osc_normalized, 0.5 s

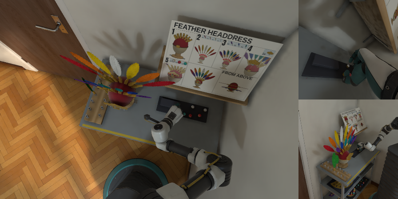R 130 -591 98, -8 -38 -92, 2 -92 38, 16, tips 17 25 106, 17 69 108, 6 43 74, -10 40 66, -21 39 60. Base. Camera 115 -297 1171, 16 -23 -96, -80 -60 1

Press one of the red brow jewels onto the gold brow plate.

[-0.315, -0.174, -0.161, 0.385, 0.082, -0.382, 0.66, 0.000, 0.000, 0.000, 0.000, 0.000, 0.000, 0.000, 0.000, 0.000, 0.000, 0.000, 0.000, 0.000, 0.000, 0.000, 0.000, 0.000, 0.000]
